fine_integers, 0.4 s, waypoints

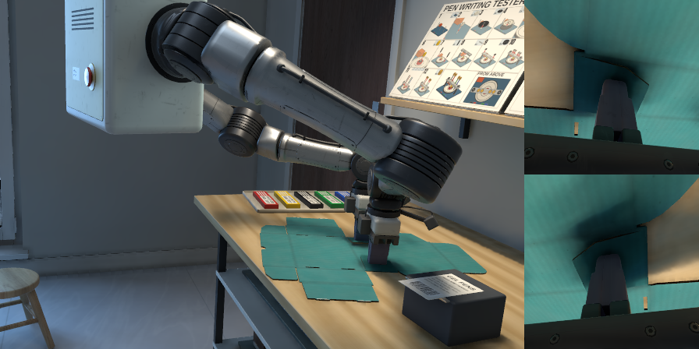R 471 -236 20, 3 6 -100, -50 -86 -7, 0. L 547 -105 20, -3 -6 -100, -50 -86 7, 0. Base. Camera -350 -1036 422, 53 82 -21, 85 -53 6
47137,-23585,1981,-29695,7980,-273,0,54729,-10475,2002,29662,-7966,-259,0,0,0,0

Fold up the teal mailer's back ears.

46018,-25585,5694,-29676,7975,-284,22,55746,-8524,5595,29662,-7977,-269,22,-15,-61,-2
